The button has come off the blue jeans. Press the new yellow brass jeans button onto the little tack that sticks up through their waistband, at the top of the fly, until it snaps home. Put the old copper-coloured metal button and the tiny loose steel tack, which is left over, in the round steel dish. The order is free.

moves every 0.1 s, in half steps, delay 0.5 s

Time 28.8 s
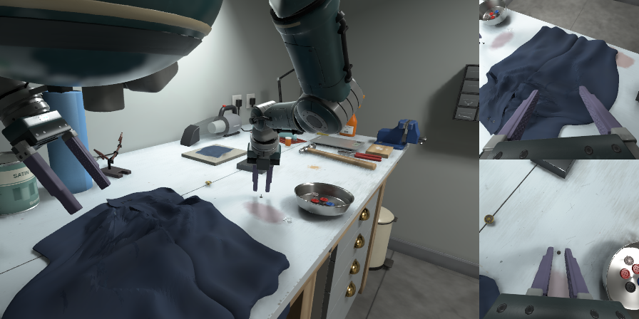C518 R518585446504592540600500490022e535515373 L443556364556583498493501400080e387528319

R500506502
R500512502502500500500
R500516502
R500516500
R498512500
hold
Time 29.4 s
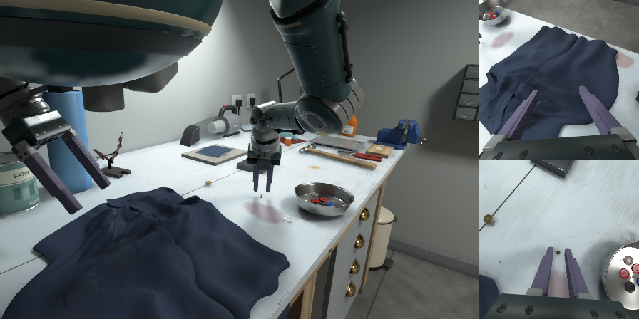C518 R518585446504592540600500490022e535515372 L443556364556583498493501400080e387528319

R500502500
hold
hold
R500500500502500501478
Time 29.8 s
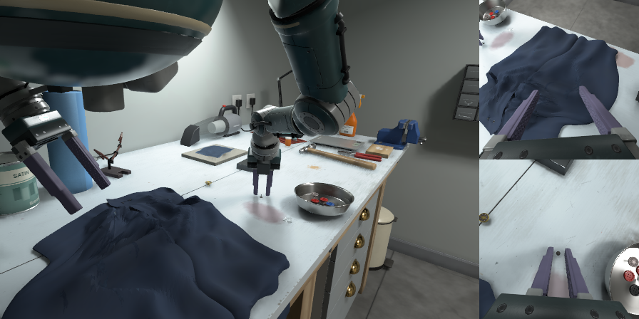C518 R518588447504591540600500490022e534516373 L443556364556583498493501400080e387528319

hold
R500500500500500500500
hold
hold
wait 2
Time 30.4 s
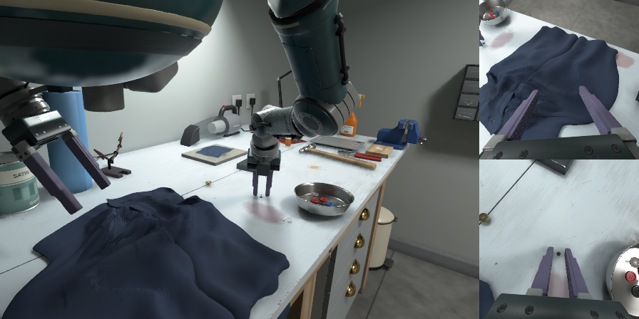C518 R518588447504591541600500490021e534516373 L443556364556583498493501400080e387528319

hold
R500496500
R502488500
R508472498500502500500
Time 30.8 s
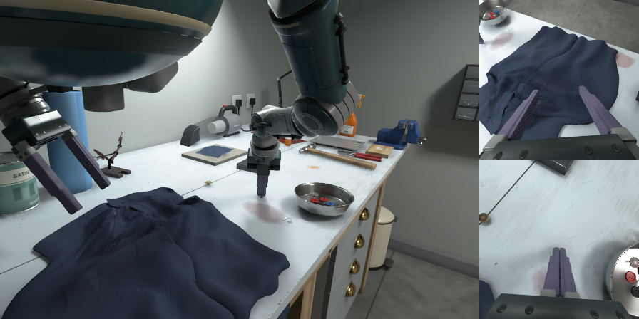C518 R518588447504591541600500490000e534516373 L443556364556583498493501400080e387528319

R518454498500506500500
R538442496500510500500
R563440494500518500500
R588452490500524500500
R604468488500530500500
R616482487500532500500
